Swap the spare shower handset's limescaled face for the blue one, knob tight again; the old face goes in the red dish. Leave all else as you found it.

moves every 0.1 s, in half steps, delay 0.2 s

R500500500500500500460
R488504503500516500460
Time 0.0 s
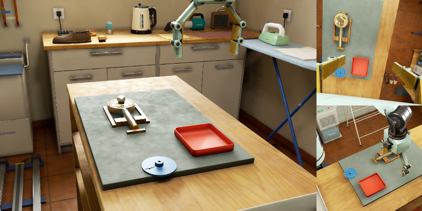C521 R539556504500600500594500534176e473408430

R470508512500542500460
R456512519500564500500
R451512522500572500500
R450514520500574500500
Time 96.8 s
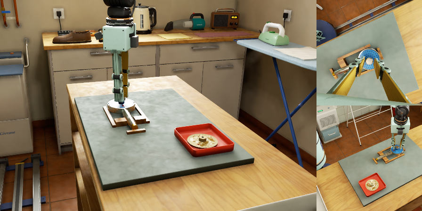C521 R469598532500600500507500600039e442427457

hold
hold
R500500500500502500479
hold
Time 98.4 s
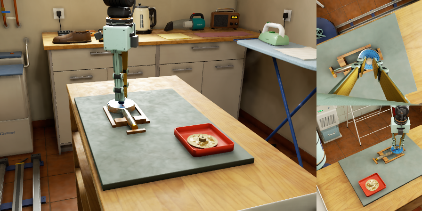C521 R470598532500600500532500595028e442427457

R500500500500584500500
R500500500500584500500
R500500500500584500500
R500500500500584500500
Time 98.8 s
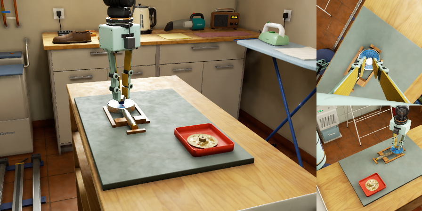C521 R469598532500600500584500554028e442427457

R500500500500584500500
R500500500500584500500
R500500500500584500500
R501500502500584500500
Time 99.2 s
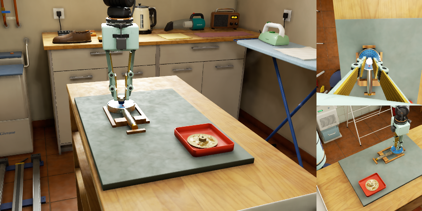C521 R469598532500600500600500504028e442427457

R501500502500584500500
R500500500500584500500
R500500500500584500500
R500500500500584500500
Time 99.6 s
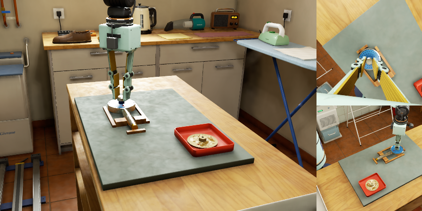C521 R469598533500600500584500446028e442427457

R500500500500584500500
R500500500500584500500
R500500500500584500500
R500500500500582500500
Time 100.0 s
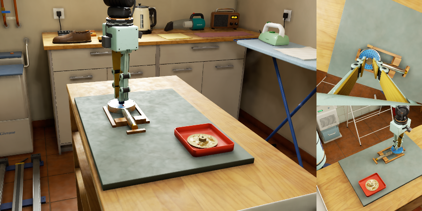C521 R469598533500600500539500408028e442427457

R500500500500584500500
R500500500500584500500
R500500500500584500500
R499500498500584500500
